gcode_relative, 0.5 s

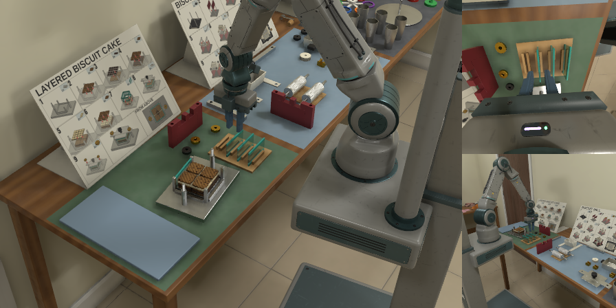R 440 -49 897, 0 1 -100, -99 13 0, 22. Base. Camera -145 1244 1982, 32 -70 -64, -91 -43 1

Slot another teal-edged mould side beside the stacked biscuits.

G91 G1 X-1.3 Y-2.5 Z-7.8
